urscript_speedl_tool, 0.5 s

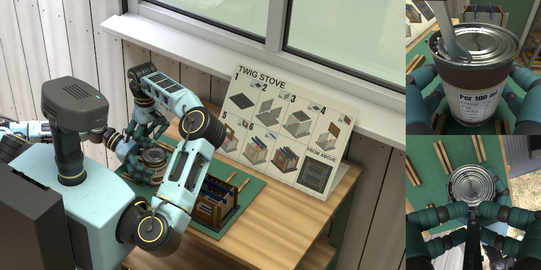R -137 1253 1425, 5 99 -9, -78 -2 -62, 9, tips 19 -12 109, 19 13 109, -19 13 109, -19 -13 109. L -121 1349 1408, 84 26 -48, -50 0 -87, 64, tips 19 40 131, 19 -40 131, -19 -42 132, -19 42 131. Base. Camera 1415, 1 65 76, 100 -2 0

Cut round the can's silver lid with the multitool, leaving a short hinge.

speedl(in_tool([-0.003, 0.001, -0.038, 0.00, 0.00, 0.00]), a=5) # right
rq_move(234) # right
set_thumb([0.000, 0.000, 0.000]) # right
set_index([0.000, 0.000, 0.000]) # right
set_middle([0.000, 0.000, 0.000]) # right
set_ring([0.000, 0.000, 0.000]) # right
speedl(in_tool([0.000, -0.001, 0.000, 0.00, 0.00, 0.00]), a=5) # left
rq_move(144) # left
set_thumb([0.000, 0.000, 0.000]) # left
set_index([0.000, 0.001, -0.001]) # left
set_middle([0.002, 0.002, 0.000]) # left
set_ring([0.000, -0.003, 0.000]) # left
set_base([0.000, 0.000, 0.000])
